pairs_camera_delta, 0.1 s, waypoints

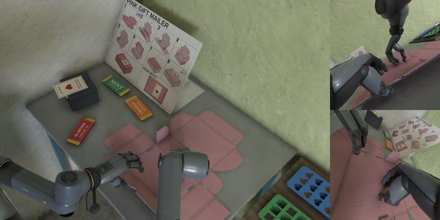R 44 204 1155, 2 66 75, -22 -73 65, 25, tips 16 25 123, 25 66 123, 6 68 124, -15 70 121. L -102 207 1113, 45 36 82, -63 77 1, 44, tips 17 -15 124, 26 -76 125, 6 -76 124, -15 -76 121. Base. Camera 1024, 0 -66 -75

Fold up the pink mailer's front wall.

R: position x=+1 y=+19 z=+14 rotation rx=-1.1 ry=+0.4 rz=+0.5 grip=-1 thumb thumb_x=+1 thumb_y=+2 thumb_z=+0 index index_x=+0 index_y=+2 index_z=+1 middle middle_x=+0 middle_y=+1 middle_z=+1 ring ring_x=+0 ring_y=+0 ring_z=+0 | L: position x=+6 y=-16 z=+2 rotation rx=-1.7 ry=+0.8 rz=+0.5 grip=-13 thumb thumb_x=+0 thumb_y=-2 thumb_z=+0 index index_x=+0 index_y=+0 index_z=+0 middle middle_x=+0 middle_y=+0 middle_z=+0 ring ring_x=+0 ring_y=+0 ring_z=+0 | base forward=+0 left=+0 turn_left=+0.0
